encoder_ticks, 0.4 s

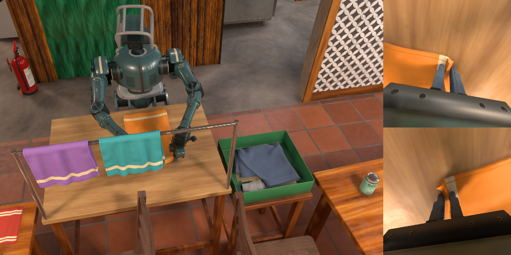R joints 83 7 -73 38 84 -98 -60, 600 -93 815, -14 13 -98, -99 -1 14, 13. L joints 95 9 -110 41 119 -87 -61, 593 105 816, -16 -13 -98, 99 1 -17, 13. Torso joints 258. Base. Camera 1833 -113 2242, -70 17 -69, 22 97 1
2997,2128,1213,2475,3005,937,1365,13,3133,2156,800,2516,3400,1062,1358,13,258,0,0,2048

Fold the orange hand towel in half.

2991,2132,1215,2485,3010,929,1372,5,3131,2160,801,2526,3402,1057,1365,5,257,0,0,2048
